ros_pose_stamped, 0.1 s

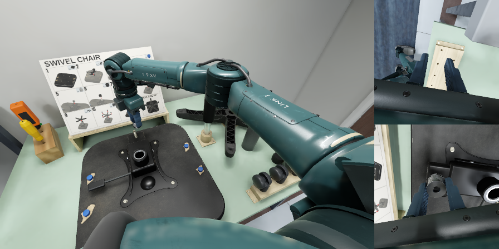R 577 -19 199, 0 0 -100, -93 -37 -1, 31. L 197 473 160, 0 0 -100, 100 0 0, 30. Base. Head -22 44. Camera 105 -31 592, 67 -28 -69, -38 -92 0
right_pose: {position: {x: 0.5766, y: -0.0189, z: 0.1989}, orientation: {x: -0.827, y: 0.563, z: -0.001, w: 0.003}}
right_gripper: {position: 0.0307}
left_pose: {position: {x: 0.1974, y: 0.4727, z: 0.1603}, orientation: {x: 0.707, y: 0.707, z: 0.001, w: 0.000}}
left_gripper: {position: 0.0298}
base: {forward: 0.0000, left: 0.0000, turn_left: 0.000}
head: {pan: -0.391, tilt: 0.763}

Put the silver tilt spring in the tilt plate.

right_pose: {position: {x: 0.5757, y: -0.0160, z: 0.1979}, orientation: {x: -0.827, y: 0.563, z: -0.001, w: 0.002}}
right_gripper: {position: 0.0005}
base: {forward: -0.0001, left: 0.0001, turn_left: 0.000}
head: {pan: -0.389, tilt: 0.764}
